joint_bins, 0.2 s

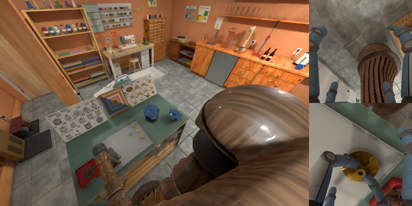R joints -96 41 97 88 -41 -84 -76, 500 93 825, 0 0 -100, 21 98 0, 24, tips 0 -20 167, 116 0 177, -4 23 167, -117 0 176. L joints 2 -48 51 122 35 -87 150, 50 564 866, 0 0 -100, 97 23 0, 195, tips 0 110 179, 110 0 179, 0 -110 179, -110 0 179. Torso joints 545. Base. Head -36 46. Camera 97 -43 1791, 56 -41 -72, -59 -81 0

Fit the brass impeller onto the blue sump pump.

129 131 127 146 125 114 117 11 128 128 128 128 128 128 128 128 128 128 128 128 128 128 128 128 128 128 128 255 128 128 128 128 128 128 128 128 128 128 128 128 128 128 128 128 128 128
